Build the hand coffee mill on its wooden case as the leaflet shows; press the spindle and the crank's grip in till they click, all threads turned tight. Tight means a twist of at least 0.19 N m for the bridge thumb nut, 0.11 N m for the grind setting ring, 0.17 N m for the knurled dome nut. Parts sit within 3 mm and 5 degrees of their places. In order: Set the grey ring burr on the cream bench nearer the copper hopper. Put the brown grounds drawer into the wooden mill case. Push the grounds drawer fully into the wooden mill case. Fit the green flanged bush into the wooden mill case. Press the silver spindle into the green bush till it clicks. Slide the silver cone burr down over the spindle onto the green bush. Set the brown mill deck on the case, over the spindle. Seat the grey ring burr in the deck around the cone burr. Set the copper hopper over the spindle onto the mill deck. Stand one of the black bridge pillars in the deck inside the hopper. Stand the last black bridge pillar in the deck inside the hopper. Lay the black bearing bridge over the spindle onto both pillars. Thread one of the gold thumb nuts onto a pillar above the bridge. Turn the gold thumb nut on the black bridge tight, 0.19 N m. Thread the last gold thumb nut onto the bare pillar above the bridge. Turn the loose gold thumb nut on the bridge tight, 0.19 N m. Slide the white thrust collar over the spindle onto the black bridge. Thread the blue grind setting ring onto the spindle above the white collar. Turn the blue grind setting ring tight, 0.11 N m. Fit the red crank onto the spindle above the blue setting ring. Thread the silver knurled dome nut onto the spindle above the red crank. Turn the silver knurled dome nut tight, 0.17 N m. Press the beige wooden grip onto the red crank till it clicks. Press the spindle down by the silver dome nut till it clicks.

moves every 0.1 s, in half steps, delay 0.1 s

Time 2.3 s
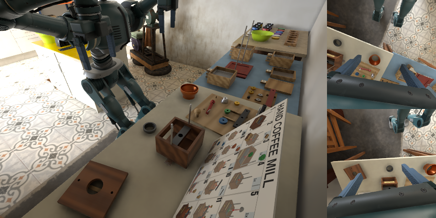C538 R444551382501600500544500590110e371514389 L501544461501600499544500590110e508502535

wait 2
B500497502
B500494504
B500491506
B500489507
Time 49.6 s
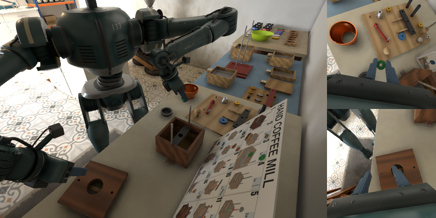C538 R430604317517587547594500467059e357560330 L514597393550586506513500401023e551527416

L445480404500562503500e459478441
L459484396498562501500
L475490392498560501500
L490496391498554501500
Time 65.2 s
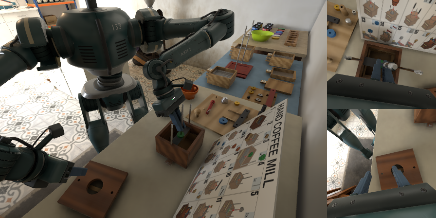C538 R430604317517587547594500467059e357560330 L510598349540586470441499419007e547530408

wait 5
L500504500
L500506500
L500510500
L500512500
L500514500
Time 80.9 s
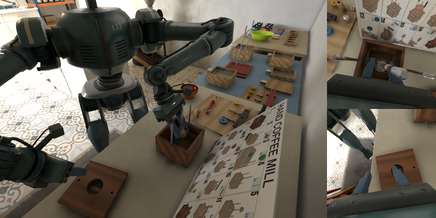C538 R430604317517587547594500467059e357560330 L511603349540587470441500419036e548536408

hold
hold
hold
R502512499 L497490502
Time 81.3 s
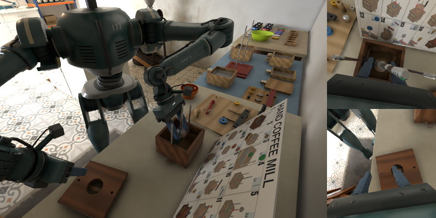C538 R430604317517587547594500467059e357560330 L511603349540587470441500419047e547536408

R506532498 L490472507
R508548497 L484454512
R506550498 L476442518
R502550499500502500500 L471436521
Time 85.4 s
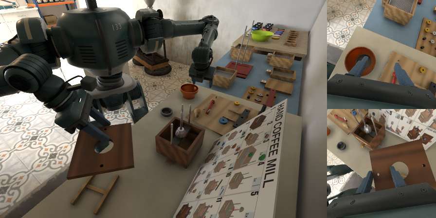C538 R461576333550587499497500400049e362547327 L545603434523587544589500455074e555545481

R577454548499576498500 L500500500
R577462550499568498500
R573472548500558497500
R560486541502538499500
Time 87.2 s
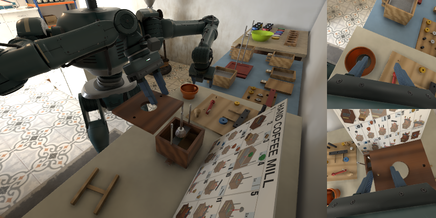C538 R499568352541587471442500418049e411534333 L545603434523587544589500455074e555545481

R571500525500502500500
R571500525
R568500522
R561504519
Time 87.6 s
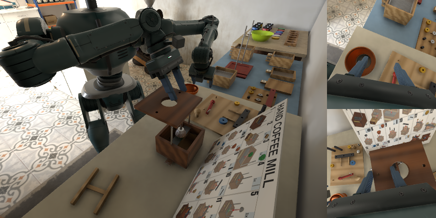C538 R511568357540587471441500419049e425533341 L545603434523587544589500455074e555545481

R542516514
R521530509
R507540502
R501542502
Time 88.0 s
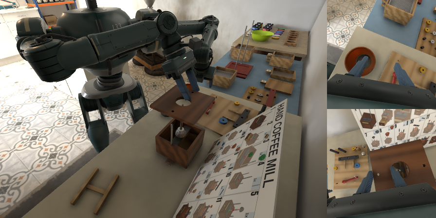C538 R519572360540587471441500419049e429536344 L545603434523587544589500455074e555545481

R498528501
R498514501
hold
hold
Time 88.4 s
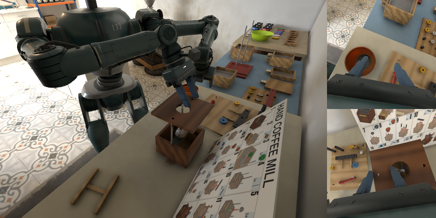C538 R519578360541587471441500419049e429538344 L545603434523587544589500455074e555545481

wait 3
R499500498
R498502497
R496504498
R496504498
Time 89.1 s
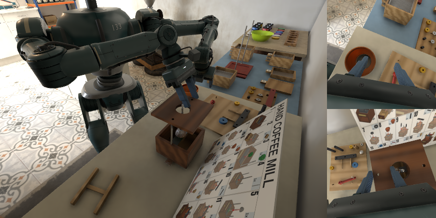C538 R519578359541587471441500419049e429538344 L545603434523587544589500455074e555545481

R496506498
R499506498
R500508500
R501508502
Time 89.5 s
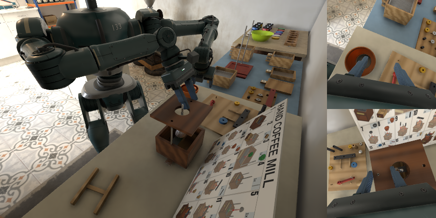C538 R518579359541587471441500419049e428539343 L545603434523587544589500455074e555545481

R500510500
R500510500
R500510500
R500508500
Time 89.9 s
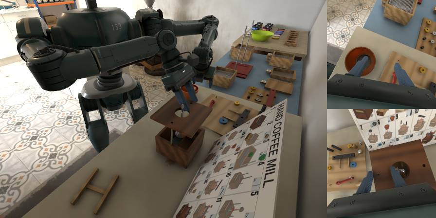C538 R518581359540587471441500419049e428540343 L545603434523587544589500455074e555545481

R500506500
hold
hold
hold
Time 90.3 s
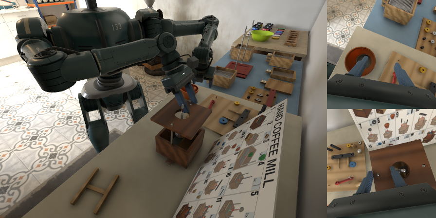C538 R518582359540587471441500419049e428540343 L545603434523587544589500455074e555545481

R500500500
R500502500
R500504500
R500504500
R500504500
R500506500
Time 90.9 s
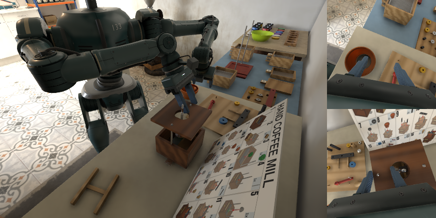C538 R519583359541587471441500419049e428541343 L545603434523587544589500455074e555545481

R500508500
R500500500
hold
hold
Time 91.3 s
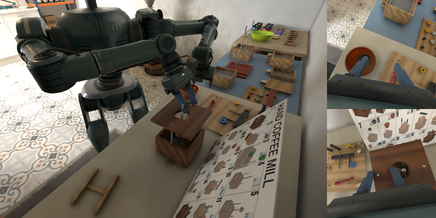C538 R518583359540587471441500419049e428541343 L545603434523587544589500455074e555545481

hold
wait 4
R500500500
R500504500
R498510501
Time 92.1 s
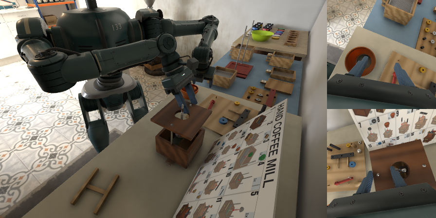C538 R519584359541587471441500419049e428541343 L545603434523587544589500455074e555545481

R498512501498502501500
R500510500
R500510500
R500510500
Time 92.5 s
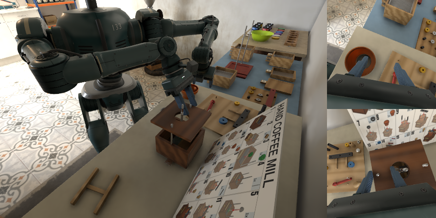C538 R519586359540587470441499419049e429542343 L545603434523587544589500455074e555545481

R500510500
R500510500
R498512501
R498510501
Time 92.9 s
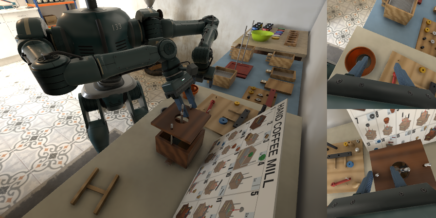C538 R518588359540587470441499419049e429543343 L545603434523587544589500455074e555545481

R500510500
R500510500
R500510500
R500510500
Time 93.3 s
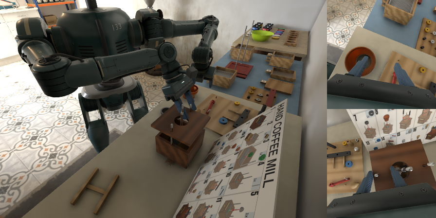C538 R518591359540587470441499419049e429544343 L545603434523587544589500455074e555545481

R500510500
R500510500
R498510501
R498510501
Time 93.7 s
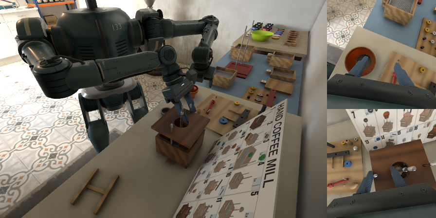C538 R518593359540587470441499419049e429546343 L545603434523587544589500455074e555545481

R500510500
R500510500
R500510500
R498510501
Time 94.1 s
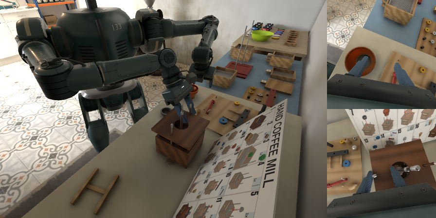C538 R518595359540587470441499419049e429547343 L545603434523587544589500455074e555545481

R498510501
R500510500
R500510500
R500510500
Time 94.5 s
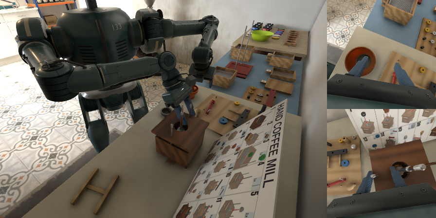C538 R518597359540587470441499419049e429548343 L545603434523587544589500455074e555545481

hold
R498502501
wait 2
R500500500
R500502500
R500506500
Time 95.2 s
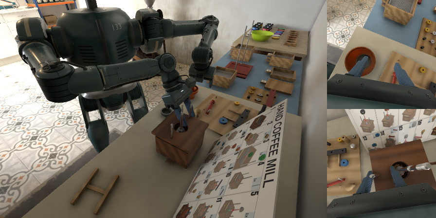C538 R518598359540587470441499419049e429548343 L545603434523587544589500455074e555545481

R500508500
R500508500
R500508500
R498508501
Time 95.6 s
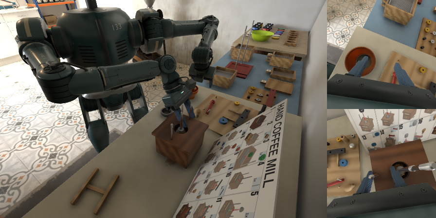C538 R518600359540587470441499419049e429549344 L545603434523587544589500455074e555545481

hold
R500498500
R500498500
hold
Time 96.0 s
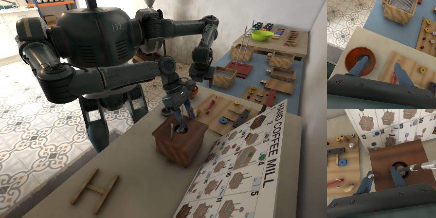C538 R519600359540587470441499419049e429549344 L545603434523587544589500455074e555545481

hold
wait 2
R500500500502500499510
R501500502502500499505
hold
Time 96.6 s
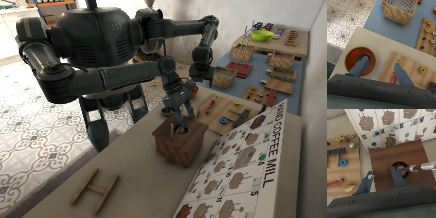C538 R519600360541587471441501419053e428550343 L545603434523587544589500455074e555545481

R499496498
R499484498
R497468500
R489456508
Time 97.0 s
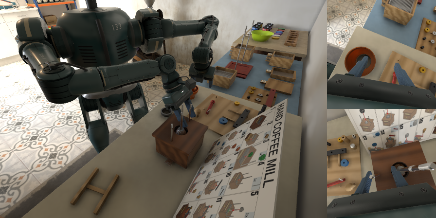C538 R518597359540587471441501419054e428548343 L545603434523587544589500455074e555545481

R481450514
R476446518498502501500
R471442514500506503486
R460438497506518508500
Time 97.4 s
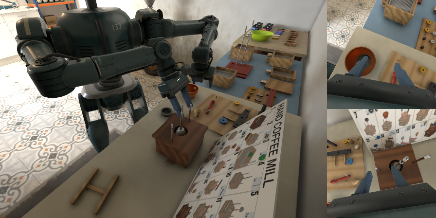C538 R514586363539587470440500420049e427542342 L545603434523587544589500455074e555545481

R448434476512534513500
R434438454519550519500
R422444441524562519500
R416452433529570519500e457450479
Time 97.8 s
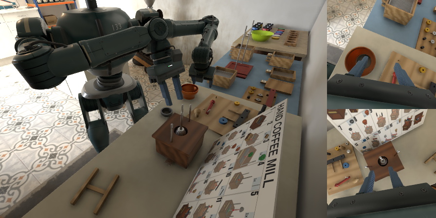C538 R501573355520594472417500444040e423536339 L545603434523587544589500455074e555545481

R413458432532572516500e443436477
R412462431533570511500e431440474
R415468431533566508500e426464473
R416472430528556504500e419470475
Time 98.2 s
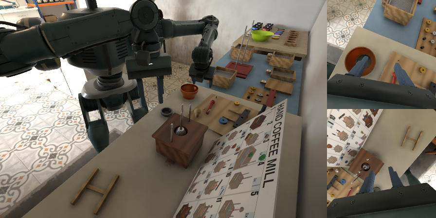C538 R483565341502599490400501490040e409524334 L545603434523587544589500455074e555545481

R416476430521544502500e418482476
R415478428513524501500e417492479
R414484424
R418488426
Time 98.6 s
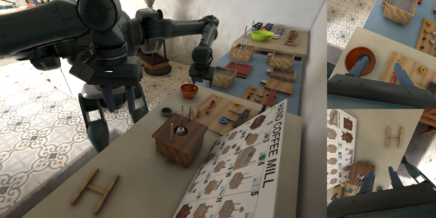C538 R463560324500600501401500511040e392522329 L545603434523587544589500455074e555545481

R423492432e431494494
R438498446e443486500
R456500460e461490501
R477502479
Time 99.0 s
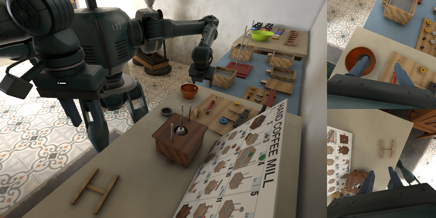C538 R451559313500600500401500511040e380521329 L545603434523587544589500455074e555545481

R491500492
hold
hold
L483496487
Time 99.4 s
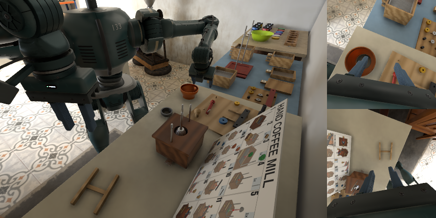C538 R451559313500600500401500510040e379521329 L545603434523587544589500455074e555545481

L461494474
L436496457
L421498446
L413500439
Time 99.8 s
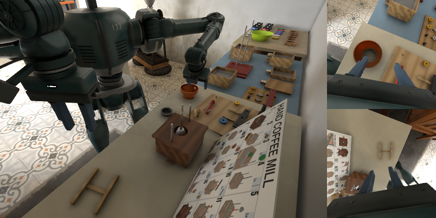C538 R451559313500600500401500511040e379521329 L534603426523587544589499455074e560538464

L408504436
L406508435
L404512437
L408516439e462490360
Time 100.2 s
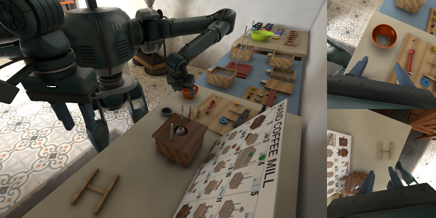C538 R451559313500600500401500511040e379521329 L515604413523586545589500455074e558533433

L417518444
L435518456
L456518470
L478512484
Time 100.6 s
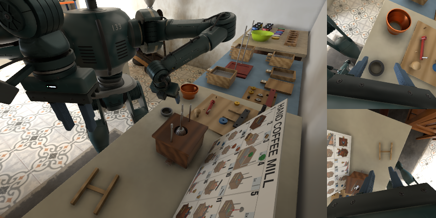C538 R451559313500600500401500511040e379521329 L501608404523587545589500455074e550533413

L490506493
hold
L499500498499500498500
hold
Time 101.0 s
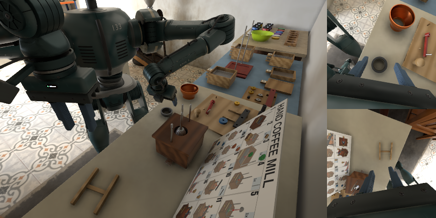C538 R451559313500600500401500510040e379521329 L499608403522587544589500455074e549534411

hold
hold
L500518500501498502500
L499538498
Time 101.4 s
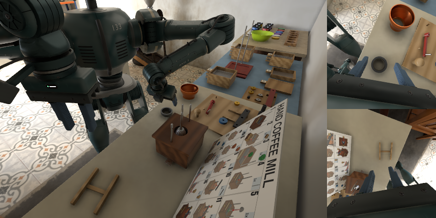C538 R451559313500600500401500510040e379521329 L499609403522587544589500455074e549535411

L499548498
L500546500500498500500
L500542500
L500538500
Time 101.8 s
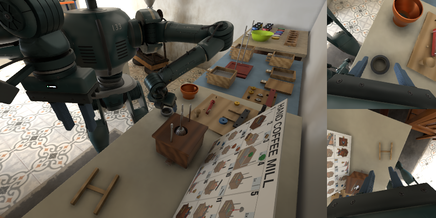C538 R451559313500600500401500511040e379521329 L499619403522586545590500457074e548540409

L500522500
L500508500
hold
L500500500500500500460
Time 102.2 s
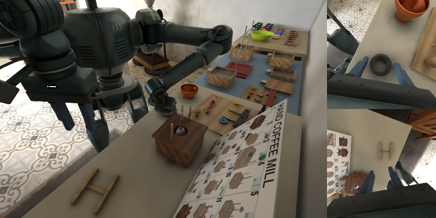C538 R451559313500600500401500511040e379521329 L499622403522587545590500457074e548542408

L500500500500500500460
L500500500500500500460
L500500500500500500460
L500500500500500500490
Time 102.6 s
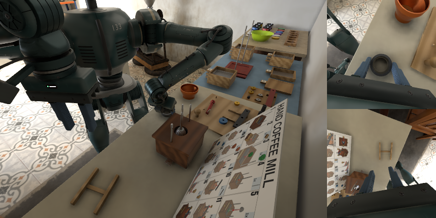C538 R451559313500600500401500511040e379521329 L499622403522587545590500457057e548542408

L500500500500500500490
L500500500500500500490
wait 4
L502476499500502500500
L501448494500506500500e500466503
L505420484500524500500e493446498
L509404471500544500500e487436492
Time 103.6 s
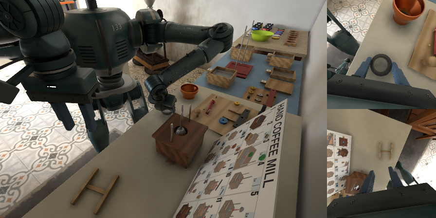C538 R451559313500600500401500510040e379521329 L499615402523587544589500454057e548536408

L513394461500562500500e482432493
L516394451500572500500e479428495
L518398440500580500500e471410501
R500500500 L519402431500584500500e468396514
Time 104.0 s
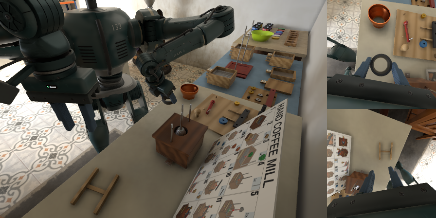C538 R451559313500600500401500511040e379521329 L502594393540587529559500419057e544520408

L519408424500586500500e477416527
L519412417501586502500e494448532
L518418410501586502500e505474534
L519426404500582500500e510486530
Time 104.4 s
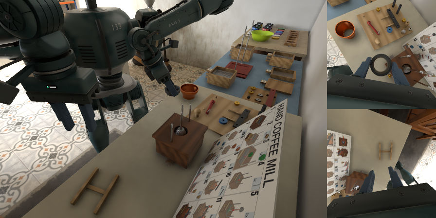C538 R451560313500600500401500510040e379521329 L506574377549587501502500400057e542507414

L517438398500578500500e511496522
L519450397500570500500e509504513
L515480409498554501500e507514500
L512512429497536500500e506520491
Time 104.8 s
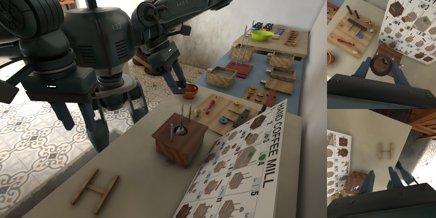C538 R451560313500600500401500511040e379521329 L510562357543587476451501413057e544508417

L506544458499518498500
L501566484500506500500e507538480
L499576498e511544482
L501580502
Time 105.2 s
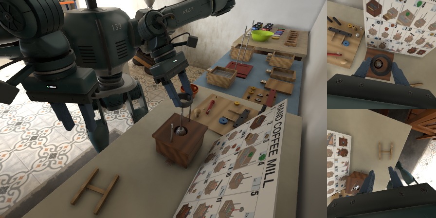C538 R451560313500600500401500511040e379521329 L511572349541587471441500419057e545515413

L500578503
L498576501
L498566501
L500552503
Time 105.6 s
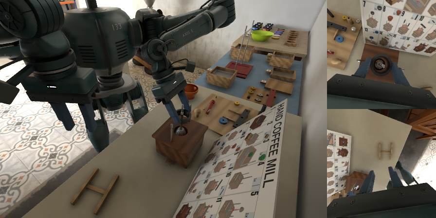C538 R451560313500600500401500510040e379521329 L511588349540587471442500419057e546523410

L498532501
L500514500
hold
hold
